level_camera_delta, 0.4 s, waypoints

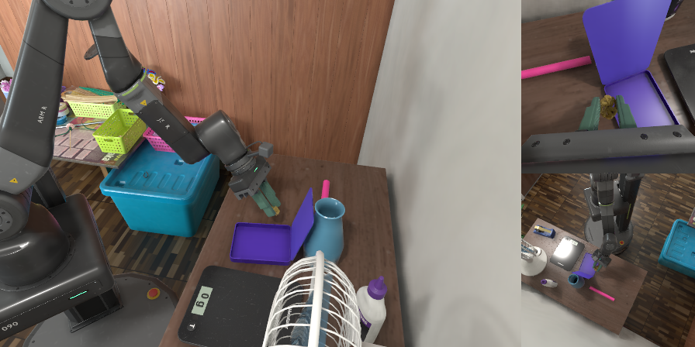R 25 568 560, 54 80 -25, -38 -4 -92, 25. Camera 639, 0 64 77, 100 1 0

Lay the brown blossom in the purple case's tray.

R475508445502520496499
